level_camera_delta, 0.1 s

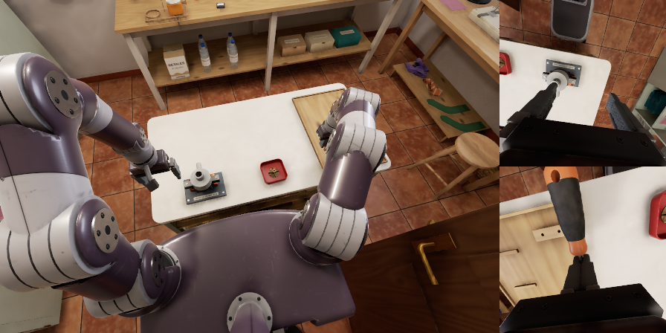R 335 860 556, 0 100 0, -97 0 -23, 5. L -278 659 297, 0 100 1, -97 1 -24, 94. Base. Head -13 63. Camera 973, 0 89 46, 100 0 0

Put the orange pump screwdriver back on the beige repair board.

R500500500500500500495 L500500500500500500500 B508471500
